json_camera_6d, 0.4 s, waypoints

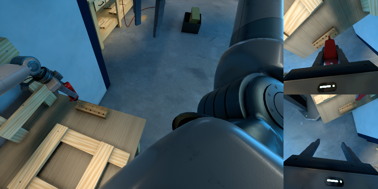R 19 -249 512, -1 58 81, -64 -63 44, 94. L -375 -10 752, 23 38 90, -67 -60 43, 42. Base. Head -42 54. Camera 799, 0 -58 -81
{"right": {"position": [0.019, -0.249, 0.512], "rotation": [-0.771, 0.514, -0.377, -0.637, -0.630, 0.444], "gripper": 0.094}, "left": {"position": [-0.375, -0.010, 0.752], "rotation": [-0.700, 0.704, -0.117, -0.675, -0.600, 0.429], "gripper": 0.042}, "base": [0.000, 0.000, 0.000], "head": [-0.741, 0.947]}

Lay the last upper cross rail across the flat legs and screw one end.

{"right": {"position": [0.018, -0.249, 0.512], "rotation": [-0.779, 0.506, -0.370, -0.627, -0.639, 0.445], "gripper": 0.094}, "left": {"position": [-0.375, -0.021, 0.736], "rotation": [-0.710, 0.694, -0.120, -0.668, -0.609, 0.428], "gripper": 0.032}, "base": [0.000, 0.000, 0.000], "head": [-0.725, 0.945]}
